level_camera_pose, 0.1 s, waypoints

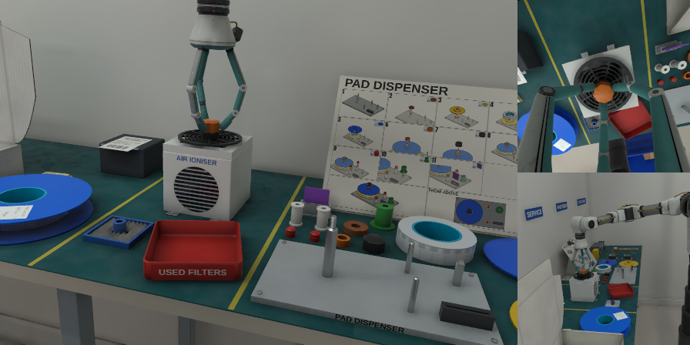R -85 190 859, 0 100 0, 49 0 -87, 33, tips 0 -24 199, 19 13 199, -19 11 200. Base. Camera 362, 2 32 95, 100 -6 0
R479547465500600500549500413033t500500500i500500500m500500500 B500500500

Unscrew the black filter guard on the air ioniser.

R479548465500600500524500403039t500497500i504501500m498502500 B501500500
